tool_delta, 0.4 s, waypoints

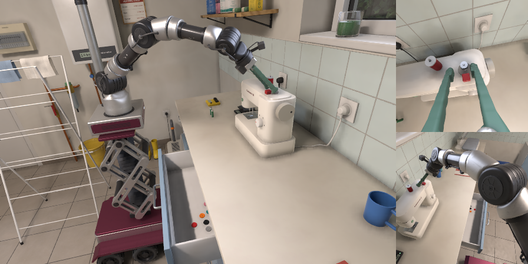R 269 290 896, 65 74 15, 22 1 -98, 43. Camera 751, -4 46 88, 100 9 0

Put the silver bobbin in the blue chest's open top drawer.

R514507513
